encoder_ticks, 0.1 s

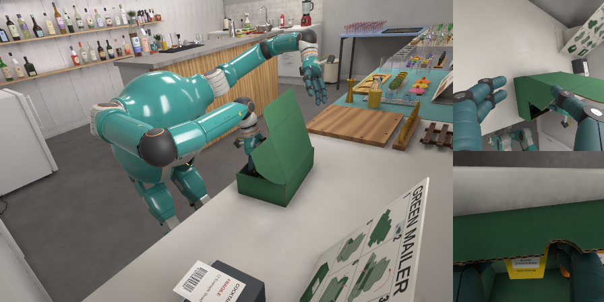R joints 117 32 -74 102 75 -89 -4, 482 73 822, 26 6 -96, -16 99 1, 44, tips 0 -36 145, 12 24 146, -12 26 146. L joints 126 116 -81 112 -54 58 -60, 515 324 1022, 49 -51 -71, -2 -82 57, 65, tips 0 42 145, 12 -40 146, -12 -40 147. Torso joints 342. Base. Camera 974 -503 1326, -67 58 -47, 69 72 -11
3382,2408,1211,3203,2900,1033,2003,44,0,-36,145,12,24,146,-12,26,146,3483,3363,1129,3320,1435,2704,1369,65,0,42,145,12,-40,146,-12,-40,147,342,0,0,2048

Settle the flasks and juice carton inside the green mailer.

3383,2404,1209,3191,2900,1033,1994,29,0,-27,144,12,18,145,-12,21,145,3482,3362,1129,3319,1435,2704,1369,65,0,42,145,12,-41,146,-12,-41,147,342,0,0,2048
